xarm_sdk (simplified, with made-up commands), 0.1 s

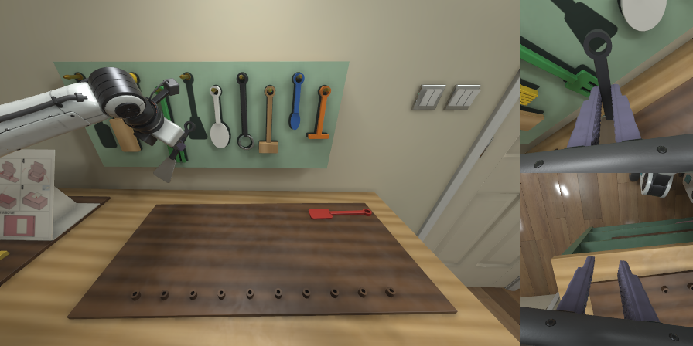R 350 -330 181, 0 0 -100, -1 100 0, 34. L 583 413 304, 73 30 -62, -1 -89 -45, 15. Base. Head 16 29. Camera 157 25 488, 84 24 -48, 27 -96 0
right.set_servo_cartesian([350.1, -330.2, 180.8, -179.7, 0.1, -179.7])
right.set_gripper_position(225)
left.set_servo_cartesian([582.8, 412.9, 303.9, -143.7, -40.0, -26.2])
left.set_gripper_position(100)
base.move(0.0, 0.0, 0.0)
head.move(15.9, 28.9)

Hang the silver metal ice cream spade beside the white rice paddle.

right.set_servo_cartesian([350.2, -330.3, 180.7, -179.7, 0.1, -179.7])
left.set_servo_cartesian([584.6, 402.5, 346.3, -147.2, -54.7, -19.1])
left.set_gripper_position(0)
